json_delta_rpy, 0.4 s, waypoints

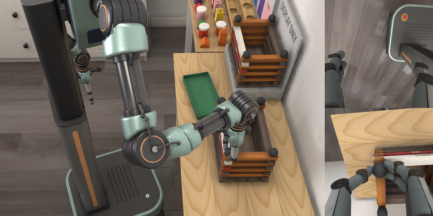R 346 -417 982, 0 0 -100, 35 94 0, 19, tips 0 -19 145, 12 18 146, -12 18 146. L 0 300 677, 0 0 -100, 0 -100 0, 126, tips 0 75 145, 12 -74 147, -12 -74 147. Base. Camera -116 -985 2044, 23 59 -77, 93 -36 1

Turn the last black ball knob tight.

{"right": {"position": {"x": -0.6, "y": 1.1, "z": 0.2}, "rotation": {"roll": -0.3, "pitch": -0.1, "yaw": -54.7}, "grip": 0.03, "thumb": {"thumb_x": 0.0, "thumb_y": 27.7, "thumb_z": -14.8}, "index": {"index_x": 0.0, "index_y": -23.0, "index_z": -10.0}, "middle": {"middle_x": 0.0, "middle_y": -22.4, "middle_z": -9.4}}, "left": {"position": {"x": 0.2, "y": -0.1, "z": 0.0}}, "base": {"forward": 0.0, "left": 0.1, "turn_left": 0.0}}
